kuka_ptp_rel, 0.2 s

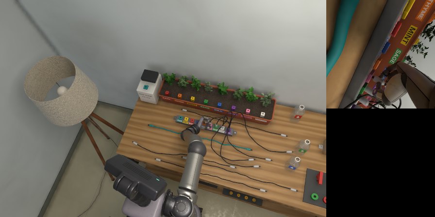R joints 89 -1 26 67 37 69 -108, 634 -140 853, 33 -85 -41, 94 34 5, 1, tips 13 29 89, 15 48 91, 5 38 52, -8 37 47. Torso joints 821. Base. Camera -33 -305 2460, 38 27 -89, 33 -93 -15

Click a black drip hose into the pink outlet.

PTP_REL {A1 -0.68, A2 0.06, A3 -0.36, A4 -0.22, A5 -0.40, A6 -0.01, A7 0.63}
GRIP(0.0)
SET_thumb({thumb_x 0.2, thumb_y 2.2, thumb_z -1.6})
SET_index({index_x 0.0, index_y -2.1, index_z -1.5})
